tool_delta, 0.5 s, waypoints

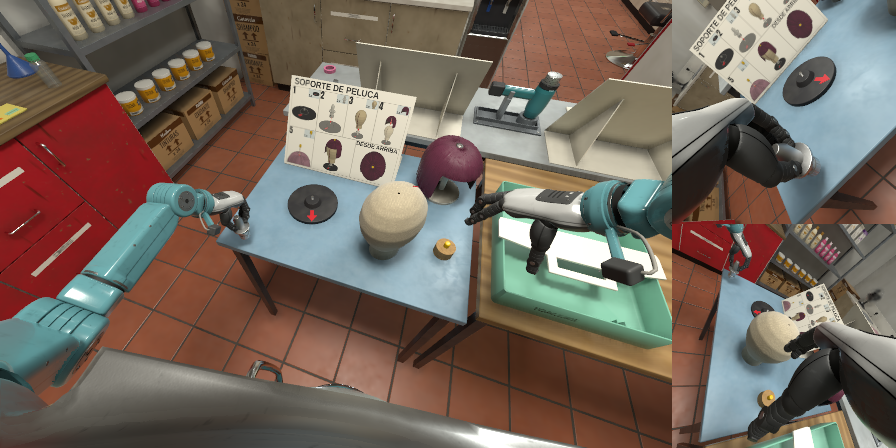R 276 385 245, 0 100 0, -57 0 82, 96, tips 15 -12 123, 21 106 124, 4 106 125. L -268 610 449, -1 100 0, -45 0 -89, 16, tips 15 -29 124, 22 -61 125, 4 -59 125. Base. Head 10 54. Camera 711, 0 81 59, 100 0 0

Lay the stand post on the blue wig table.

R500500500 L602581482500501486485t502480494i499514495m501507498
